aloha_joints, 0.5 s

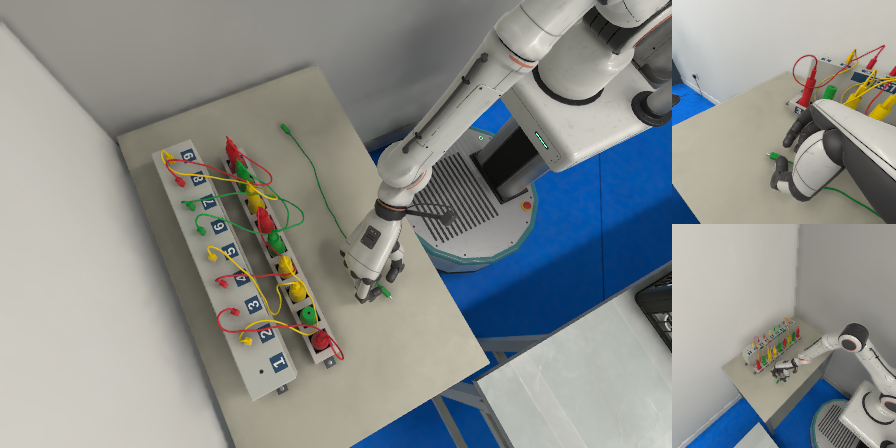R joints -7 46 110 -58 -35 81, 635 230 27, -12 43 -89, 95 30 1, 8, tips 24 45 155, 25 88 157, 9 62 105, -14 57 94, -31 56 84. Torso joints 580. Base. Camera 849 273 891, -20 -25 -95, -89 45 7
[-0.125, 0.802, 1.912, -1.008, -0.611, 1.407, 0.06, 0.024, 0.045, 0.155, 0.025, 0.088, 0.157, 0.009, 0.062, 0.105, -0.014, 0.057, 0.094, -0.031, 0.056, 0.084, 0.580, 0.000, 0.000, 0.000]

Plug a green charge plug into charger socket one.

[-0.143, 0.878, 1.888, -0.882, -0.638, 1.305, 0.06, 0.024, 0.045, 0.155, 0.025, 0.088, 0.157, 0.009, 0.062, 0.106, -0.014, 0.057, 0.093, -0.030, 0.056, 0.084, 0.580, 0.000, 0.000, 0.000]
